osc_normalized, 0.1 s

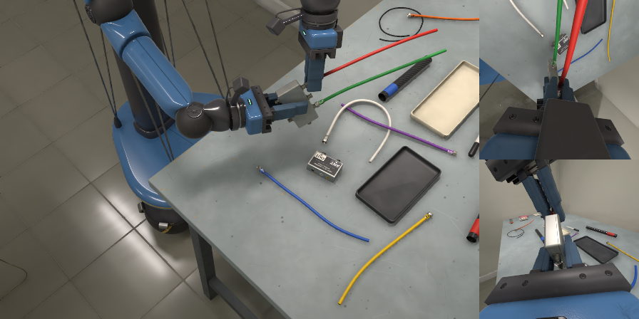R 563 -130 173, 61 79 -6, 79 -60 11, 24. L 576 -105 220, 21 -26 -94, 69 -65 33, 10. Base. Camera 876 -720 932, -35 44 -83, 79 61 -1

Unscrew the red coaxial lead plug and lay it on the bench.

[0.000, 0.000, 0.000, 0.000, 0.000, 0.000, 0.98, -0.005, 0.005, 0.002, 0.050, 0.081, 0.046, 0.99, 0.000, 0.000, 0.000]
